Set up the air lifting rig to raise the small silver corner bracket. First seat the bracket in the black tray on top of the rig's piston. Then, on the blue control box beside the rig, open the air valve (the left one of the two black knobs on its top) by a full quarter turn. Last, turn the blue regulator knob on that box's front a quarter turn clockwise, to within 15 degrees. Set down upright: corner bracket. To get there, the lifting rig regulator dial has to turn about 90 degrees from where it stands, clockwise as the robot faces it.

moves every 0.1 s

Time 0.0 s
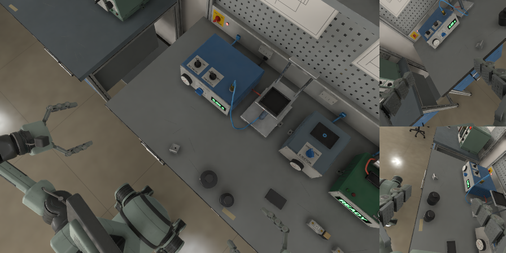C573 R535680228450551570573481566116e542713135 L413680303566557549533537413116e311702288

R500500500500500500460
R497504504500502500460
R492509510499505501460
R485516517498508501500
R480522524498510502460
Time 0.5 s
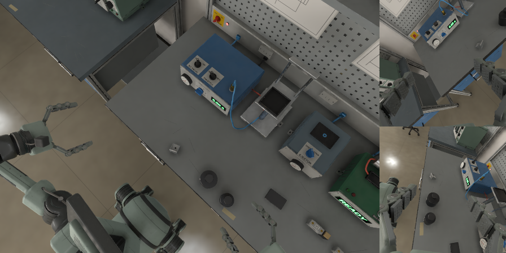C573 R530685234456552573579483559096e541714133 L413680303566557549533537413116e311702288

R476526528497513502460
R474528530497514502500
R473528531498514502500
R473529532497515502500
R473529532497515503500
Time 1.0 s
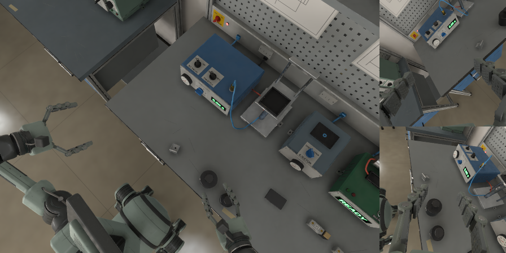C573 R516701252475556579593489536062e541716133 L413680303565557549533537413116e311702288

R473528532498515503500
R473529531497515502500e508492527
R473529531497514502500
R473528532498514502500
R473529532497515502500
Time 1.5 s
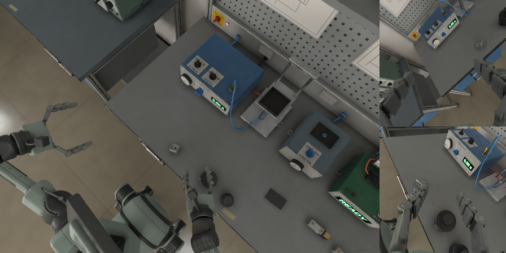C573 R501717269495559580599495510062e546713150 L413680303565557549533537413116e311702288

R473529532497515502500
R472529532497515502500
R473529531497515502500
R473529532497515502500
R474528530498515502500e482495566
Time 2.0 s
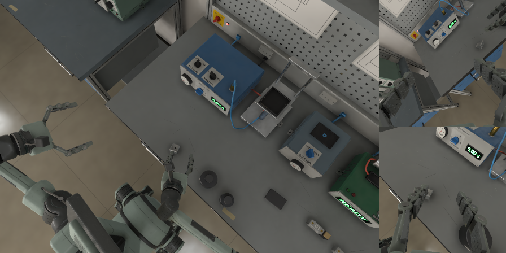C573 R486734287515564575598499482062e544711186 L413680303565557549533537413116e311702288

R476526528498514502500
R480521523498511501500
R485516517498508501500
R491509510499505501500
R496503504
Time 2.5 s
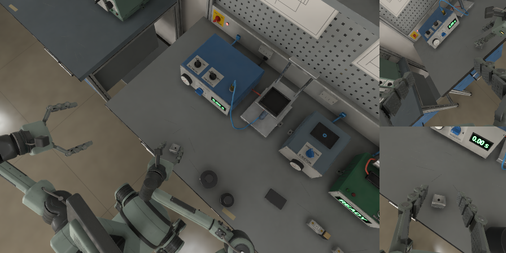C573 R478742296525567570594500466062e535711209 L413680303565557549533537413116e311702288

hold
hold
R501510501
R501519502
R502525503
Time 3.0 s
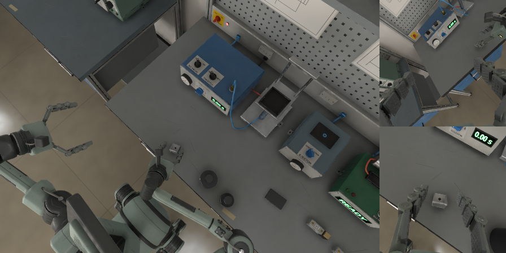C573 R478748297525567570594500466062e535713210 L413680303566557549532537413116e311702288

R501526503
R501522502
R501518501
R501514501
R500512501
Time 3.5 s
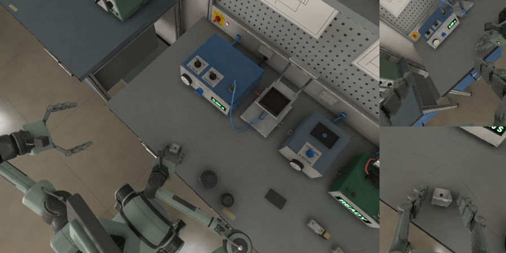C573 R478759298525567570594500466062e535720210 L413680303566557549533537413116e311702288

R500507500
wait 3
R500500500500500500460
R500500500500500500460
R500500500500500500460
hold
hold
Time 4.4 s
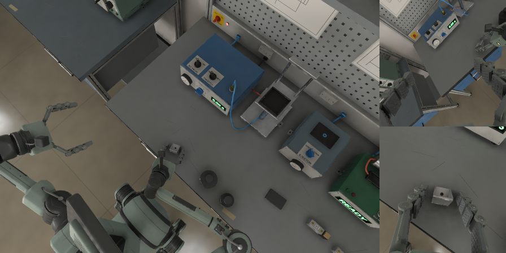C573 R478760298525567570594500466059e535721210 L413680303566557549533537413116e311702288

R500500500500500500460
R500500500500500500460
R500500500500500500464
hold
hold
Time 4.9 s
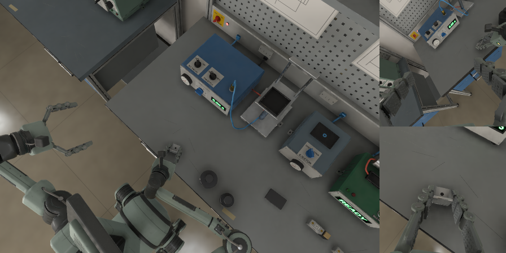C573 R478760298525567570594500466035e535721210 L413680303566557549533537413116e311702288

R500496501
R500488501e500488500
R500476500e501482499
R501464500
R503457500500501500500
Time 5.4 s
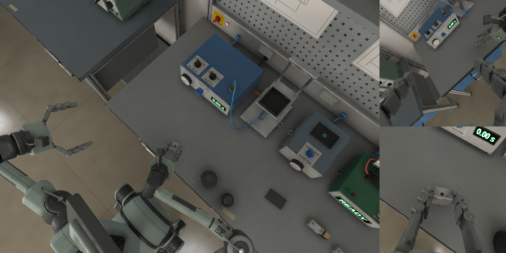C573 R479747298525567570594500466035e535715210 L413680303566557549532537413116e311702289

R507452501500502500500
R513452502500502500500
R521454503500503500500
R529459503500503500500
R536464504501503500500
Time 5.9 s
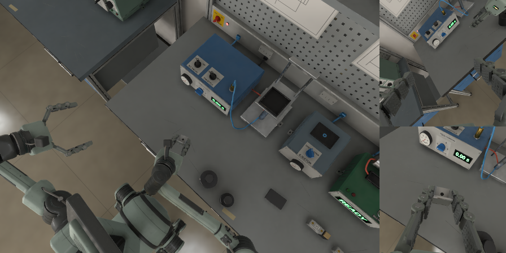C573 R490723299528567568592500461035e536703206 L413680303566557549533537413116e311702289

R541471505501503500500
R545477505500504499500e507492481
R548481505500504499500
R548483505501504500500
R549484505501504500500
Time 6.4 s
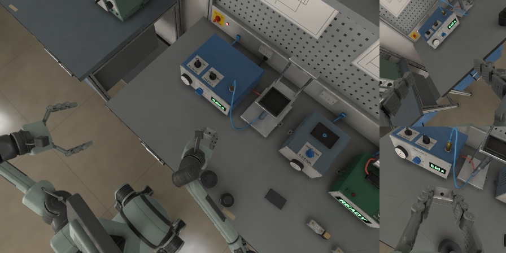C573 R516711302533567566589501455035e539700196 L413680303566557549532537413116e311702288

R549485505500504499500
R548485506500504499500
R548486507501504499500
R549487509501504500500
R548488513501503500500
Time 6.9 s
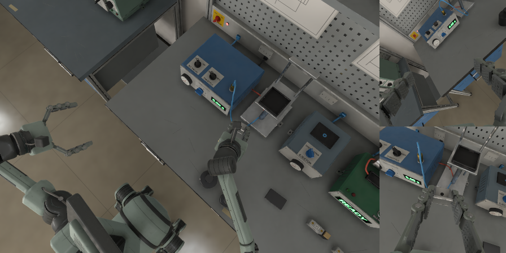C573 R544703306537568564586501449035e540700193 L413680303566557549533537413116e311702288

R546491519501503499500
R544494524501503499500
R541498529500503499500
R538501533501503499500
R533503535501503498500
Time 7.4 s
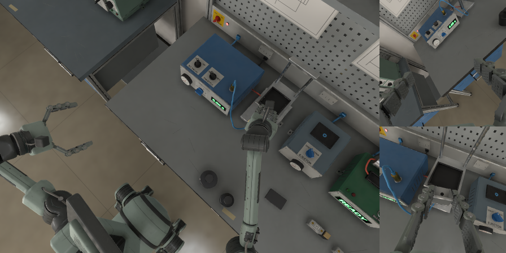C573 R567702321540568561583501445035e534698206 L413680303565557549533537413116e311702288

R528506535
R520506529
R513504521501501499500
R507501513
R502500506
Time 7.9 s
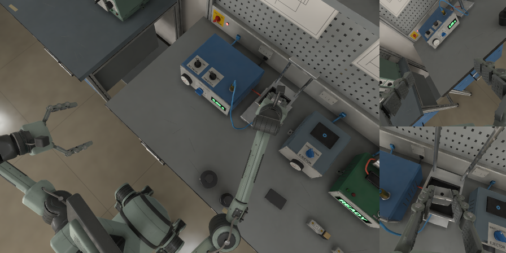C573 R576704333541567561583500444035e522695222 L413680303565557549533537413116e311702288

hold
hold
hold
R501508503500501500500
R504515506
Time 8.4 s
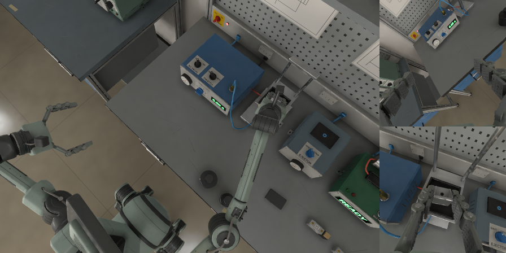C573 R576706334542567561582500443035e522696223 L413680303566557549533537413116e311702288

R504516506
R502513503
R500509500
R500507500
R500504500
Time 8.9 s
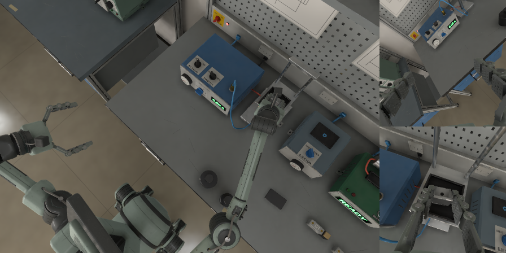C573 R577712335542567561582500443035e522700223 L413680303566557549532537413116e311702288

hold
R500501500500500500500
hold
R500501500500500500517 L500500500500500500460
L499502502499501497460
L500504503497503494460
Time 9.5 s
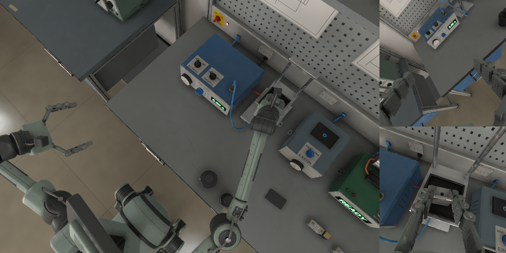C573 R577712335543567561582500443037e523700223 L413680303567556548533536413116e312705291

R500501501 L502506506495505490500
L504506507493505488460
L509506508490505487460
R500498499 L514505508488504488460
R497493496 L521502510486502490468
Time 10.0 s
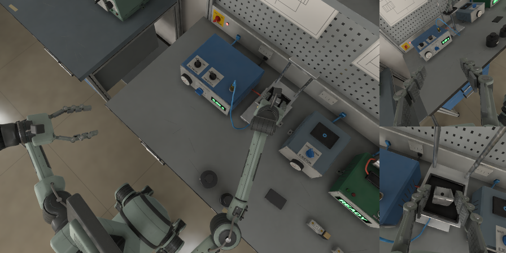C573 R577712335543567561582500443052e523700222 L416683307583545533530514406068e335731312

R495487493 L527499510484500492500
R494484489 L528497509486498494500
R492483488 L527496508488497497500
R492483487 L526496508489497498500e487474494
R491484484 L525496510490496499500e509484508
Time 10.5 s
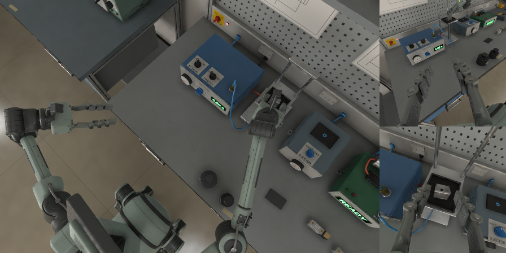C573 R573704329543566561582500443052e527697216 L432683312586546524533487406044e332724311

R490487480 L526496511491495500500e535493522
R489490478 L528496510492495501500
R488490475 L530497511492494502500e538489519
R483491466 L537497516490491504500
R480493457 L544498521489488505500
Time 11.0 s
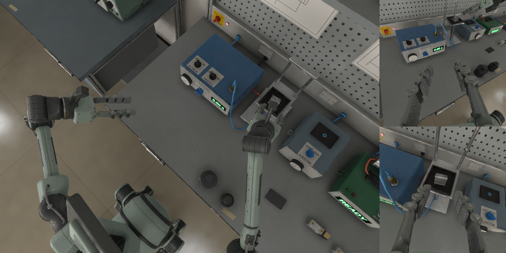C573 R566697315543566561582500443052e536696202 L448681319581553524544472415044e355718322

R481495456 L548501524490486507500
R482495461 L546503528492485507500
R487497471 L543505530494484507500
R492499481 L541508532495483508500e539479499
R496500491 L539510534497483508500
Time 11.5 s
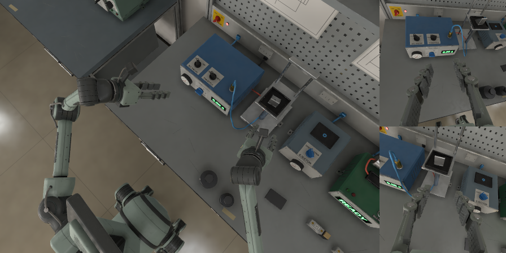C573 R558695296543566562582500443052e542697186 L474683334563569535570469436044e383706326

L535511536499483508500
L533514537501483508500
L531516538502483508500
L528517538503483507500
L525519539504483507500
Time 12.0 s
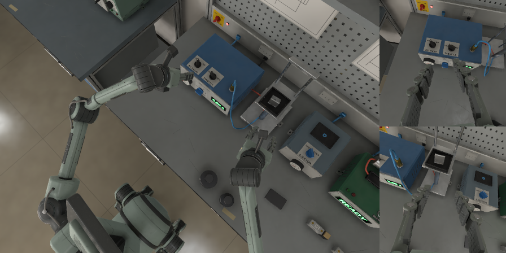C573 R557695296543567561582500443052e542697186 L492690354536578552591482463044e405698321

L523521540506483507500
L521524540506484507500
L518530540506485507500
L515536539506486505500
L510541534504488503500
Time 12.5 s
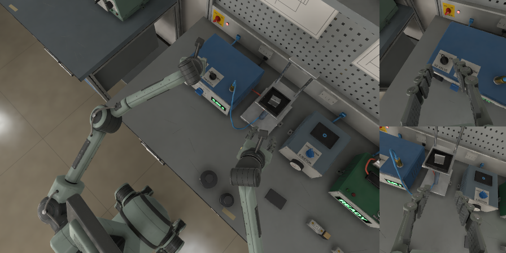C573 R557695296543567561582500443052e542697186 L503705375507575565600498491044e426696311

L506543529503491502500
L503539522502495501500
L501534515500497500500
L500525511
L500519507
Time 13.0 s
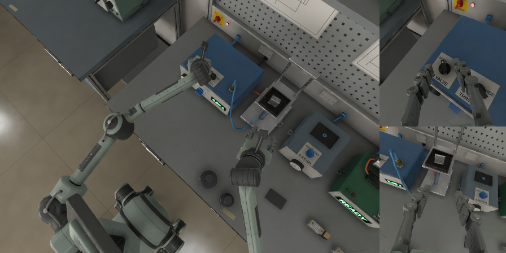C573 R557695296543567561582500443052e542697186 L505724386498574567600501502044e434703307

L499515506500499499500
L499513505
L500508502
hold
hold
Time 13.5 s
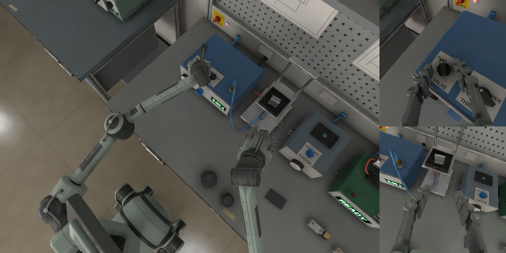C573 R557695296543567561582500443052e542697186 L505729388498574567600500503044e433706309

L500500501500500500460
L500500501499500500460
L500499500499500500460
L500499500
hold
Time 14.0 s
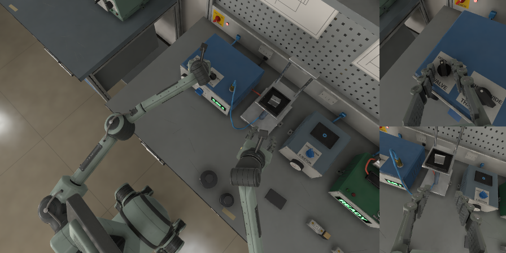C573 R557695296543567561582500443052e542697186 L505729388498575566600500503028e434705308

L500500500500500500466
L500500500500501500500
L500500500500505501500
L499500500500509500500
L499500500500514500500
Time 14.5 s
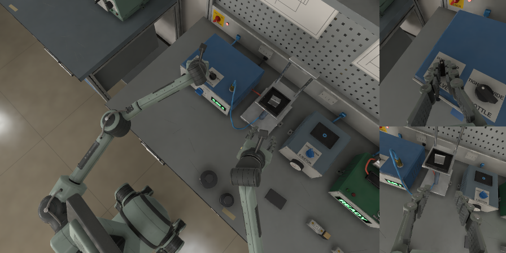C573 R558695296542567561582500443052e542697186 L505729388505575566600500493010e429707311

L499500500500517500500
L499500500500518500500
L499500500500518501500
L499500500500518501500
L499500500500518501500
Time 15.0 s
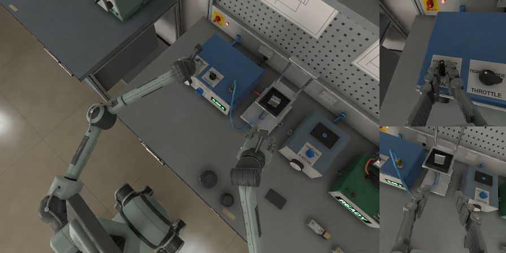C573 R557695296542567561582500443052e542697186 L504729388528574561591500458010e414711320

L498500501500518501500
L498500501500518501500
L498500501501518502500
L498500501501518502500
L498500501501518502500
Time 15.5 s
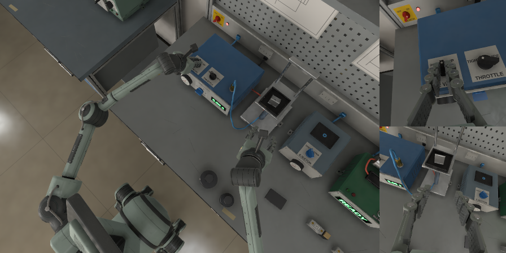C573 R558695296542567561582500443052e542697186 L504729388547574548570501429010e405714323

L498500501501518502500
L498500501502518502500
L498500501502517501500
L498500502502517501500
L498500502502518502500
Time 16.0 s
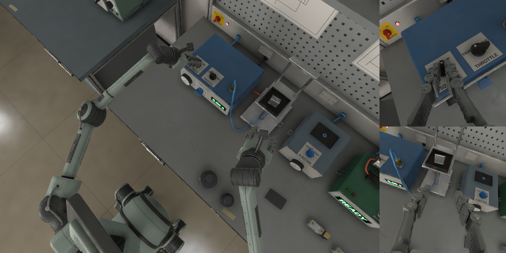C573 R558695296543567561582500443052e542697186 L504729389560574530541504409010e403715324

L498500502502518502500
L498500502502517502500
L498500502503517501500
L498500503503517501500
L498500503503514501500
